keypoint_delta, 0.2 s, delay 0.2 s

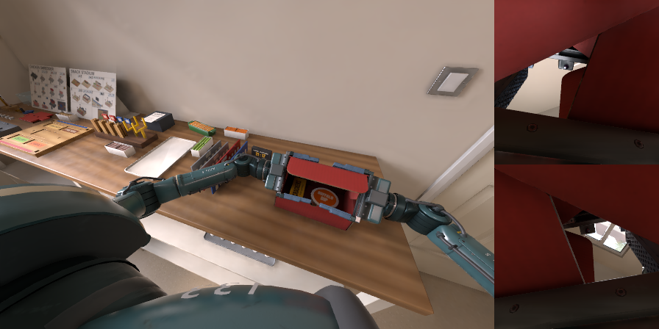R 232 338 311, -88 -2 47, -39 60 -70, 110. L 182 339 333, 94 -3 -35, 27 -60 75, 110. Base. Head 27 40. Camera 476, 0 64 77, 100 0 0

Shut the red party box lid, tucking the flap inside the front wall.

R508468487497586515495483465 L484468496513585511478484475 B500500500
